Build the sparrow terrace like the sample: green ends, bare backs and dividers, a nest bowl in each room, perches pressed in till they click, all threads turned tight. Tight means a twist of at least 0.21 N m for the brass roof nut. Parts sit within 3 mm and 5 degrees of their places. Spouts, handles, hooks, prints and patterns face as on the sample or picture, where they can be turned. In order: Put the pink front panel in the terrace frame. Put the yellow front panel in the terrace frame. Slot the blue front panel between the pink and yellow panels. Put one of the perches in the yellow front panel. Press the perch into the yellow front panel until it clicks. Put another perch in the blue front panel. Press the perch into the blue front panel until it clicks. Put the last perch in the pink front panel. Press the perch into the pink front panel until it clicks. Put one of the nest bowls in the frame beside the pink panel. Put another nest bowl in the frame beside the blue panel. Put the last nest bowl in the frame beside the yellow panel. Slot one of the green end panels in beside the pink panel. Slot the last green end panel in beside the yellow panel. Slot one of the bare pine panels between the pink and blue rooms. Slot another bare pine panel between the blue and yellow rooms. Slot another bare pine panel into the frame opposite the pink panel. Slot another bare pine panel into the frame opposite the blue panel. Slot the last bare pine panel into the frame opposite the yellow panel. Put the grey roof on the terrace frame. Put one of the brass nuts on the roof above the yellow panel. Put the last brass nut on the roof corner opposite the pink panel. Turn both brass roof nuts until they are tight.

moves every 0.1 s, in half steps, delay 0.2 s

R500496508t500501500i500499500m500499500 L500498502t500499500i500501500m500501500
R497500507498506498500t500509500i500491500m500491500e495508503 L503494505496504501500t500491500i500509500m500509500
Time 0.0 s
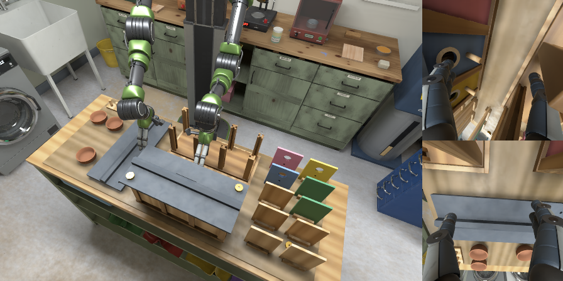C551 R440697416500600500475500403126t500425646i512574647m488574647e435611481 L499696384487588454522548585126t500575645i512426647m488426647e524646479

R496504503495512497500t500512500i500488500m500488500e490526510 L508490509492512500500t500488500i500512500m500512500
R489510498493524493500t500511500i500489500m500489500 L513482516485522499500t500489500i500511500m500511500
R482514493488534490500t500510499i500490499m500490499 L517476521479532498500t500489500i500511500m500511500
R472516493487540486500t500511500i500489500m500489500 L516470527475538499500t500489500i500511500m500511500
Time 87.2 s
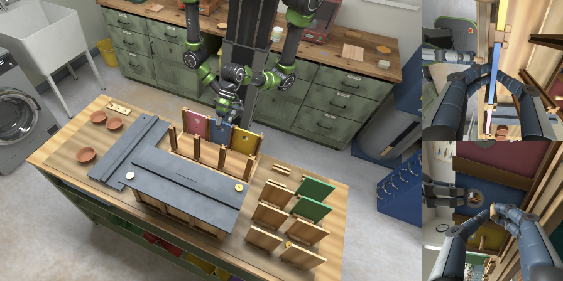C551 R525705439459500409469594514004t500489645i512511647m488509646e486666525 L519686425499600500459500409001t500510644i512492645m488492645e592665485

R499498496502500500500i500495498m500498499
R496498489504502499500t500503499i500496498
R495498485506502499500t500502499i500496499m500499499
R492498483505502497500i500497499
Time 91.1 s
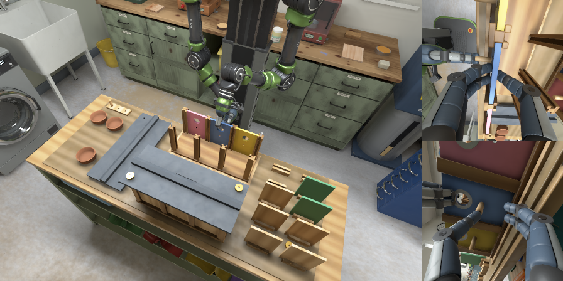C551 R523711439460498409468594512040t500471645i512528647m488528647e490665522 L519686425499600500459499409001t500511644i512493645m488493645e592665485

Rt500498502 Li500518491m500520490
Rt500497503
hold
Rt500496504
R487506474t500495504
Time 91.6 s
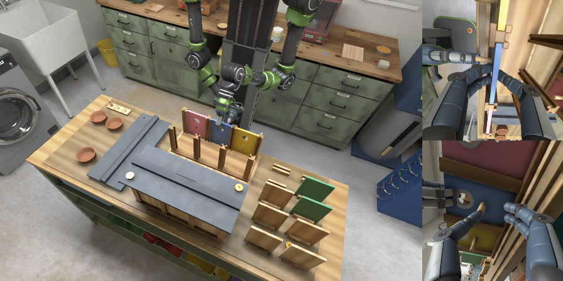C551 R523711439460496408467594510038t500473643i512528647m488528647e491665522 L519686425499600499459499409001t500512644i512493645m488493645e592665485

R491508484
R495508495t500494504
R501506506
R507502513
R511492516
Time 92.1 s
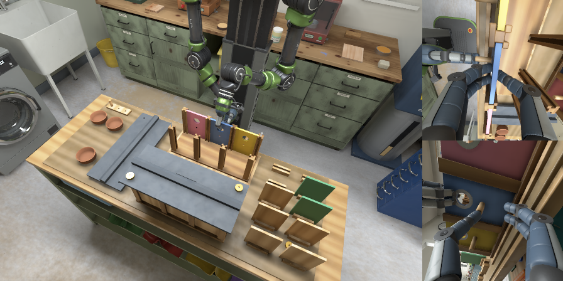C551 R523712440460497408467594511040t500471646i512528647m488528647e491665522 L519686425499600500459499409001t500512644i512493645m488493645e592665485

R513484516t500499500
R511484512t500502498
Rt500503498
R502496502
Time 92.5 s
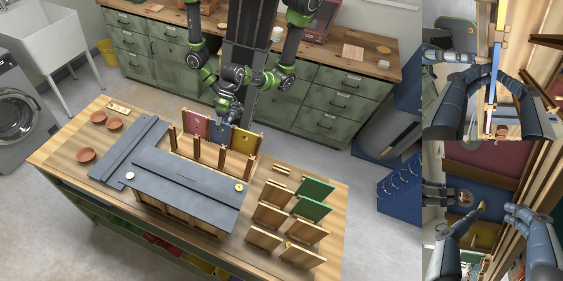C551 R524710442459499409469594514043t500468648i512528647m488528647e489665523 L519686425499600500459500409001t500511644i512492645m488492645e592665485

hold
hold
R495496513502506498500t500506499i500495500m500495500
R487490525504514497500
R469482527505528495500t500506500i500495500m500495500
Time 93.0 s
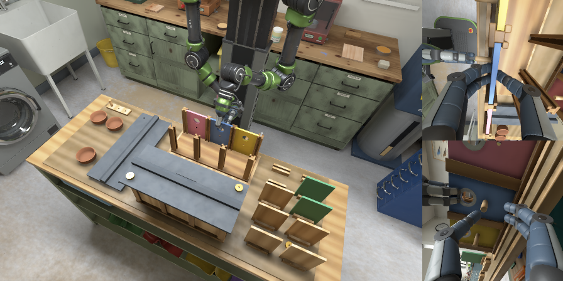C551 R525709443459500409469594514040t500471646i512528647m488528647e488665524 L519686425499600500459500409001t500511644i512492645m488492645e592665485

R451476522509538492500t500505500i500495500m500495500
R439474521510544488500t500507498i500494499m500494499
R431474524512544487500t500502500i500497500m500497500
R428476529515542485500t500508497i500494498m500494498
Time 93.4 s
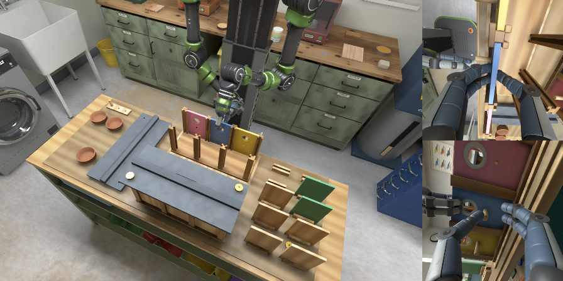C551 R520707447447504415474594521029t500477646i512523647m488523647e486666525 L519686425499600500459500409001t500511644i512492645m488492645e592665485

R423476534517540482500t500498501i500501500m500500501
R415474536518538478500
R406470538517534474500
R391466535514528471500i500501501m500501500
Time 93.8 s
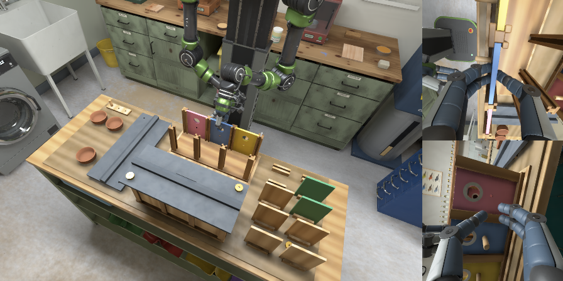C551 R507703452428517433490593534017t500483644i512518645m488518646e480665528 L519686425499600500459500409001t500511644i512492645m488492645e592665485

R379462529511524465500 Li500520490m500522488
R371464518506522462500
R370466512502520461500
R371476508501522463500
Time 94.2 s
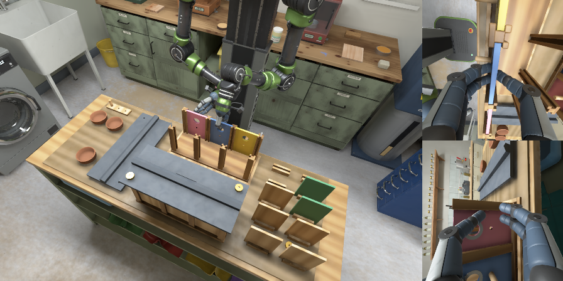C551 R488698458422536449513589543024t500479645i512520647m488520647e466663537 L519686425499600500459500409001t500511644i512492645m488492645e592665485

R377484507503526465500
R387496509506530468500
R398506511508534470500
R407512513510534469500
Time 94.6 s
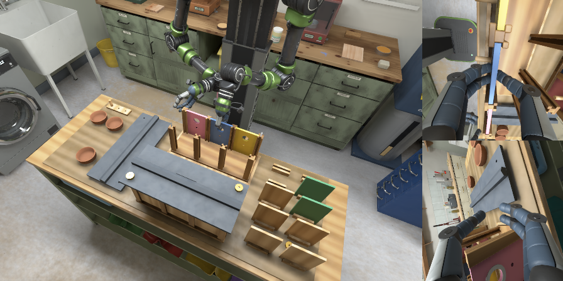C551 R465694460427556462540581542024t500479645i512520647m488520647e462658555 L519686425499600500459500409001t500511644i512492645m488492645e592665485

R413516514510534469500
R415516515510534469500
R413516516510532469500
R410516518510532467500
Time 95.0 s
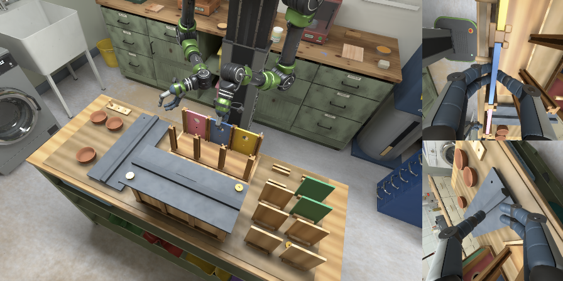C551 R448696463433572480563569536024t500479645i512520647m488520647e475657563 L519686425499600500459500409001t500511644i512492645m488492645e592665485

R404514520510532467500
R396510521507530466500
R385506526503528465500
R376500532501526465500
